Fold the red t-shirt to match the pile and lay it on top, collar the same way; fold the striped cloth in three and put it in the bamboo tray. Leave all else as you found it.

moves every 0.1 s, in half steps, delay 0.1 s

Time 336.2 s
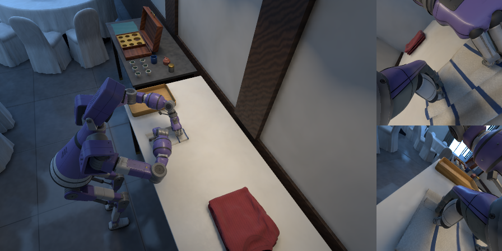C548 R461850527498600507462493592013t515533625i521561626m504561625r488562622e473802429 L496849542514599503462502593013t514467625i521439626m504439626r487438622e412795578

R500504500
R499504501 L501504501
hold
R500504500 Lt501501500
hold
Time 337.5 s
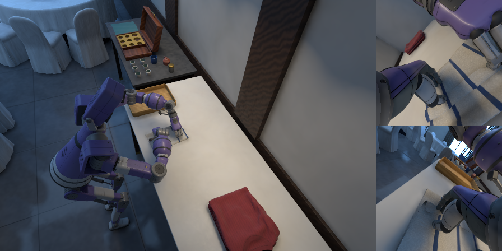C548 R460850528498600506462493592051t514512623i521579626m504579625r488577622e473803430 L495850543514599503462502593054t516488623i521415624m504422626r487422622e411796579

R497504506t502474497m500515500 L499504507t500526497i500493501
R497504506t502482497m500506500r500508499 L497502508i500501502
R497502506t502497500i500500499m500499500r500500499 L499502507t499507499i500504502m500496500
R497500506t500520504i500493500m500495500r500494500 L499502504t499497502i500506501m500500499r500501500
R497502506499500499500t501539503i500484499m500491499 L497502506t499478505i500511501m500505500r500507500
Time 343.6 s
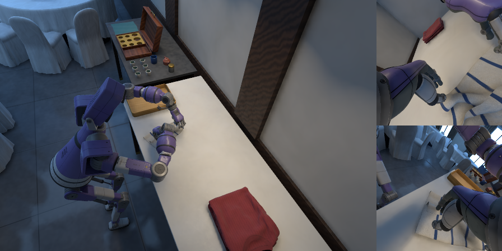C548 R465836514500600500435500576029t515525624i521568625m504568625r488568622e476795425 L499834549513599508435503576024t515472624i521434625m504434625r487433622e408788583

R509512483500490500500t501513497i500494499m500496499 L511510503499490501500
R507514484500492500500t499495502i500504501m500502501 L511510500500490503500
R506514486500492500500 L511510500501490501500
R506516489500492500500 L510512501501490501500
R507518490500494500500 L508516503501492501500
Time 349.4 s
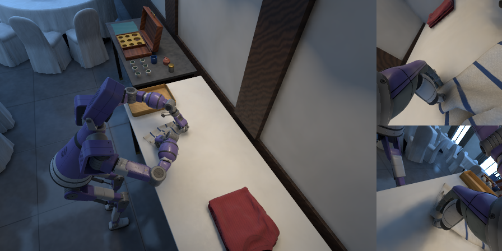C548 R469850508500600501424499565020t515531625i521565626m504565625r488564622e473801424 L505850552509599511423500564019t514470624i521437625m504436625r487437622e412793579

R501506499t500505500i500495500m500495500r500494500 Lt501495500i500504500m500505500r500506500
Rt500505500i500495500m500495500r500494500 L501504501t501496500i500504500r500506500
Rt500506500i500495500m500495500r500494500 Lt501495500i500505500m500505500r500506500
Rt500507500i500494500m500494500r500494500 L500506500t500495500i500505500m500505500r500506500
Rt500507499m500494499r500494500 Lt500495500i500505500m500505500r500506500
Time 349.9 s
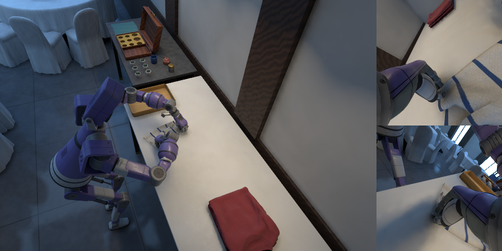C548 R469850508500600500424499565010t514535625i521561626m504558626r488555622e473801424 L505850552509599511423500564008t515465625i521442626m504442625r487446622e412793579

R501506499t501509499i500498499m500494499r500494500 L500506500t500493500i500506500m500505500r500506499
Rt501509499m500494500r500495499 Lt501492499i500507499m500506499
Rm500495500 Lt501494499i500508498m500506499
Rt501502499m500495500 Lt501496499i500504499m500507499
Rt502511496i499494498m501497498r500501500 Lm500507499
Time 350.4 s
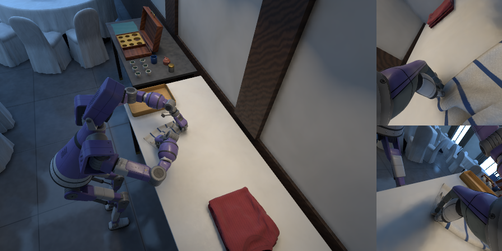C548 R469850508500600500424500565000t514541626i521560626m504551626r487547621e473801424 L505850552509599511423500564002t514463626i521446626m504447627r487453621e412793579

Rt503526488i499485494m501493495 Lt502479493i499511496m501506497
Rt505539478i499478490m501489493 Lt504463483i498521491m501510493
Rt506539476i499476489m501489494 Lt507453473i497527486m501513491
hold
Rt506530481m502492496
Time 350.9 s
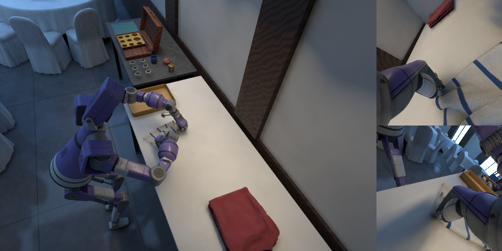C548 R469850508500600500424500565000t514554621i518558625m503546623r487548621e473801424 L505850552509599511423500564000t516459625i522447626m507448626r487453621e412793579

Rm502494496
Rm502494496 Lt505457475
R500502497 L499506501
R499494499 L499498501
R500484500500498500500t506527482 L499490501
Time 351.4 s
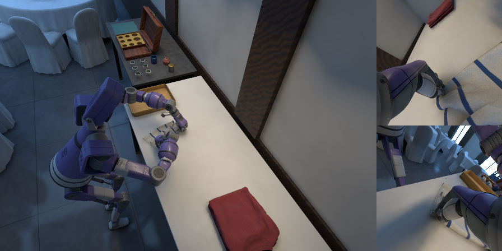C548 R469849508500600500424500565000t514556620i520559626m504545623r487548621e473801423 L505849552509599511423500564000t517459625i522447626m509448626r487453621e412793579

R500474503 L499482501
R497470503500498500500 L499476501
R497468503 L499474501
R497468506 L497472503
R494468506t506526482r500502500 L497472503501502501500
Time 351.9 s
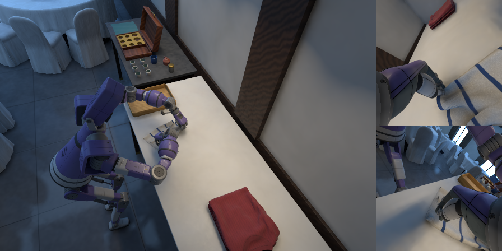C548 R468842509500600500423500564000t514556620i520559626m504545623r487548621e475798424 L504843552509599511423500564000t517459625i522447626m509448626r487453621e411790580

R493466507500504500500 L497472503
R490466510500506500500r500502500 L496470504500504500500
R487464513500506500500t504520487i500479491m501496497 L494468506500504500500
R486464514500504500500t503512492i500484494m501498499 L494468506501504499500
R484464515500504500500t501504496i499490497m501500500e507478510 L494468506501506499500
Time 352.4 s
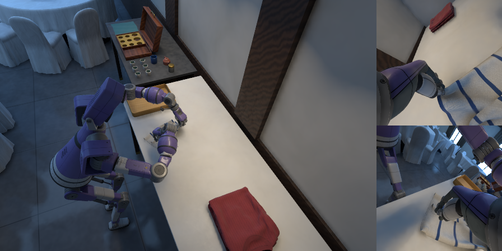C548 R465831512500600500426500568000t515558619i524554624m504546623r487551621e476794426 L503834554510599511425500567000t517459625i522447626m509448626r487453621e410786582

R483464517500506500500t500493501i497500500m500502501 L494466506500506500500
R482464518500506500500t499488503i499502502m499503502 L494466508500504500500
R483462520500508500500 L494466508500504500500e497478506
R483462520500510500500i500501501 L493464507500506500500
R483464520500510500500 L493464507501510499500
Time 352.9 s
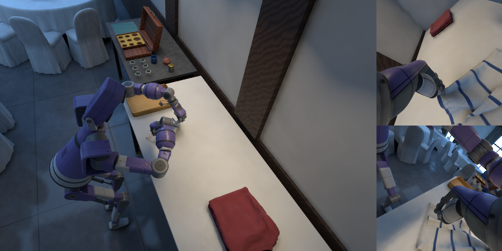C548 R460821517501600500431500572000t515553619i523558627m504545623r487551621e477788430 L501825556510599511429500570000t516459625i522447626m509448626r487453621e409782583

R482464521500510500500t498492502 L494464506501510499500
R482462524500512500500t498492502 L496462507501512499500
R480464525501512501500 L496462507501512499500
R483466525501510501500 L496464507501512499500
R483468525500510500500 L497464506501512499500
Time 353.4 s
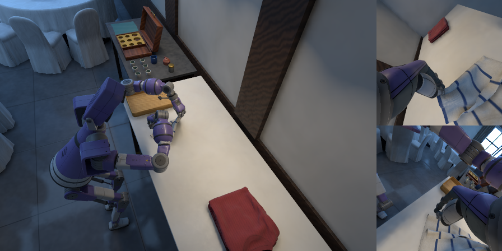C548 R455811523500600500439500579000t516548619i523558627m504547624r487551621e478783436 L500815557513598511437500577000t516459625i522447626m509448626r487453621e409778584

R482468527500512500500i499499500 L499464507501512499500
R480470525500512500500i499498499m500502501 L497466508501510499500
R483470525500510500500e500472520 L494466508501510499500
R483472525500510500500t497497502 L494468508501512499500
R486472525500510500500 L496470510501512499500
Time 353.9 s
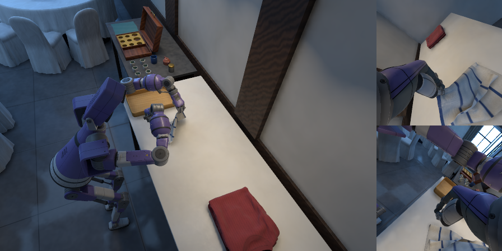C548 R450803530500600500448500585000t516548620i522557626m504547624r487551621e478776442 L499805560516598511446500584000t516459625i522447626m509448626r487453621e410775583

R487474527500510500500 L496472510501510499500
R489476528500510500500t497490502i500494500m500503501 L496472513501510499500e501478499
R487478527500508500500 L496472513501512499500e500480497
R489480525500508500500t497491502 L496474513501510499500
R491480525501508501500t498494501 L496476513500510500500
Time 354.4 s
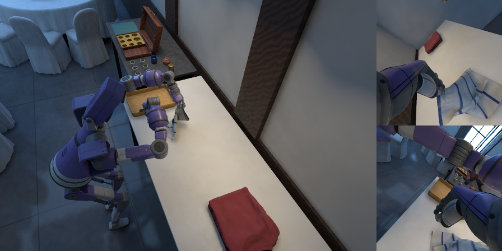C548 R447796538500600499455501589000t513540622i522552626m504550625r487551621e477771450 L498798563519598510454499589000t516459625i522447626m509448626r487453621e411770582

R490482524503508500500t500497501i499498499 L496478513500508500500
R491484523501508499500 L497480511501508499500
R491484523500506500500t501495501 L496482510501508499500
R493486518500506500500t502510497i499492497m501496498 L496484510501508499500
R494492511t504525489i498484493m501491496
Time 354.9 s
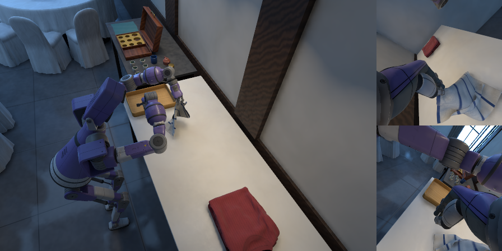C548 R445792544500600500461500592000t514536623i521549625m504550625r487551621e475767455 L497792566520597509462499592000t516459625i522447626m509448626r487453621e412768581

R499498504t506535481i498478488m501489493
Rt505528484i498482490m501492495 L500500500
Rt504519490i499487493m500494496
Rt503510495i500492496m499496498
Rt501501499i501496499m497499500
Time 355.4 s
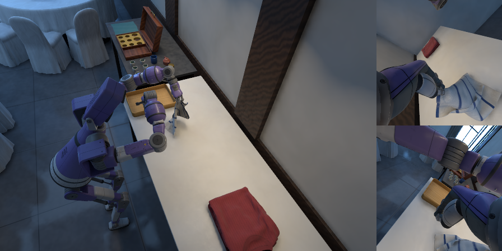C548 R445792545500600500462500592000t513543620i519548624m504548624r487551621e475767456 L497792566520597509462499593000t516459625i522447626m509447626r487453621e412767581

Rt501493502i503501501m499502501
Rt500492502i500502501
hold
Rt501506498i499496498m500498499
Rt503523491i498487494m501493497
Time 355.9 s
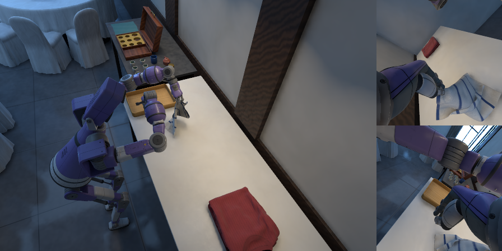C548 R445792544500600500462500592000t514538621i522547625m503549625r487551621e475767456 L497792566520597509462499592000t516459625i522447626m509447626r487453621e412767581

Rt506535482i497480489m501489494
Rt505526487i497485492m501492496
Rt503512494i497493496m502495497
Rt502504497i500496498m502496498 L500498500
R501504496500498497500t501495500i501504501m501503499r500506501 L501494499499502499500
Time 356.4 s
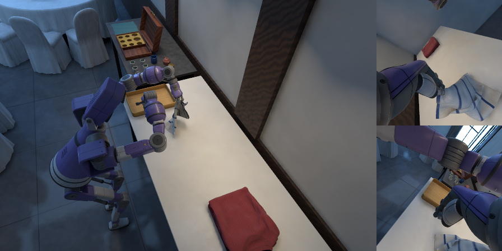C548 R445792544500600500462500592000t515550618i524543623m504548625r487551621e475767456 L497792566520597509462499592000t516459625i522447626m509447626r487453621e412767581

R504508490503498494500t498477504i500520505m499519501r500516501 L503488497499504499500
R506510489504496493500t498467505i500534505m500526501r500525500 L501486496500506500500
R507510487504496490500t499466505i501530503m500520501r500519500 L501484496500506500500
R506512489504496490500t500481502i499519500m501514500r500513499 L503484494500506500500
R506512489504494490500t501493501i498506498 L501484493500508500500
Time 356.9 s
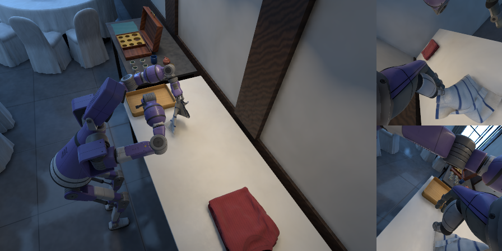C548 R446794542508600504459500591045t513516622i524577628m503573625r487575622e476768452 L497788565521597508467500594000t516459625i522447626m509447626r487453621e415765579

R507514487506494489500 L500484494500508500500
R509514486506494489500 L501484496500508497500
R510514484506494489500t501501501i499500500 L503482494500508497500
R509516486507494487500 L503482494500508500500
R510516484507494487500i500499500e506504472 L503484494500508500500
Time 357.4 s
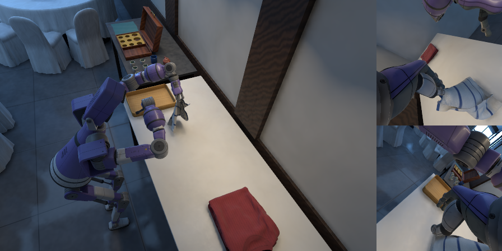C548 R449799538520597511453500588049t514515624i522579626m504577625r487578621e477771446 L498783563523597506475500597000t515459625i522448626m509447626r487453621e417763576

R511516483507494487500t501501501i499499499 L501484493500508500500t506458475
R511516483507494487500 L500482494500508500500
R510518484507494487500 L500484494500510500500
R510516484507492487500 L503486494499510499500
R513514484507492487500 L503486494500510500500
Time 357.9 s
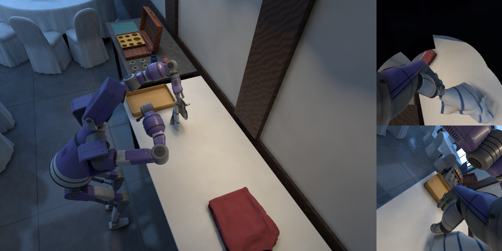C548 R453803534531593519447500585047t515516625i521578625m504577625r487578621e478773439 L499779562524597503483501599000t515459625i522448626m509447626r487453621e421759572

R514516486509492489500 L501486496501508499500
R513516487509494489500 L503486494501508499500
R513516487509494489500 L503488497500508500500
R513516487509492489500 L501488496500508500500
R514514489507494490500 L501490496500508500500
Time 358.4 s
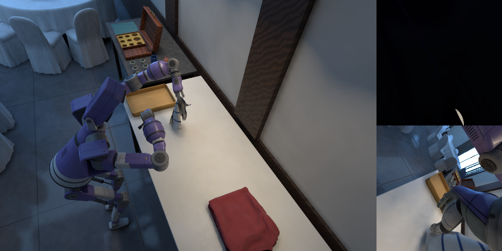C548 R456807531538588528442499581047t515516625i521578625m504577625r487578621e479777431 L499776561525597502490500600000t514459625i522448626m509447626r487453621e424755566

R514512489507494490500 L501490496500508500500
R513512490506494489500 L501490496501508499500
R514512492507494490500 L503492497501506499500
R513512493506494492500 L501494499500506500500
R513510493504496493500 L499494496500506500500e523472441
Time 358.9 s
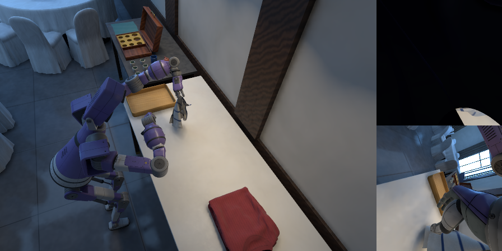C548 R461810528545582536437500578047t515516625i521578625m504577625r487578621e478781425 L500773560526597500498501600000t514459625i522448626m509447626r487453621e428750557

R510508493504496493500 L499496496e513484468
R509508494504496493500 Le499500504
R506506497 L499500501
R501504499501500499500
R500500500
